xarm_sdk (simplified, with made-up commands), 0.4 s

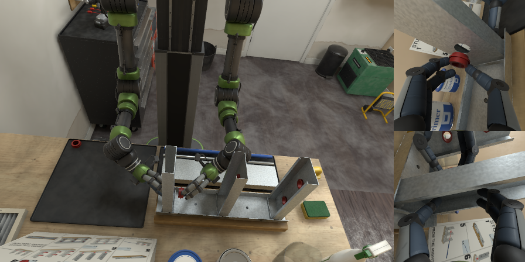R 626 -35 1032, 65 76 2, 7 -9 99, 66, tips 0 -42 146, 12 41 147, -12 41 147. L 624 35 1022, 62 -75 -22, -47 -13 -88, 22, tips 0 20 145, 12 -25 147, -12 -14 144. Base. Camera 984 -19 1801, -64 10 -76, 4 99 10
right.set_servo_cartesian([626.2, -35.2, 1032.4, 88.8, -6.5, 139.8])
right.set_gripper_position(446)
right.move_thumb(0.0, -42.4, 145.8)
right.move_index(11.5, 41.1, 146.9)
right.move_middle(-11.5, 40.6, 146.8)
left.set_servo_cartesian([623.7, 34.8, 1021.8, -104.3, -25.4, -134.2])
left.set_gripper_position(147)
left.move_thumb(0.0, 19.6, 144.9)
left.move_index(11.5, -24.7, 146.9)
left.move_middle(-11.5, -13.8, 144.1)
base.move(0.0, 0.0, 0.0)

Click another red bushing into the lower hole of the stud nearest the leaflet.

right.set_servo_cartesian([626.6, -32.4, 1033.7, 88.8, -6.5, 139.8])
right.set_gripper_position(447)
right.move_thumb(0.0, -42.2, 145.8)
right.move_index(11.5, 40.7, 146.8)
right.move_middle(-11.5, 40.9, 146.8)
left.set_servo_cartesian([622.2, 21.8, 1022.0, -104.6, -24.8, -133.0])
left.set_gripper_position(74)
left.move_thumb(0.0, 18.4, 144.5)
left.move_index(11.5, -18.2, 145.5)
left.move_middle(-11.5, -20.3, 145.8)
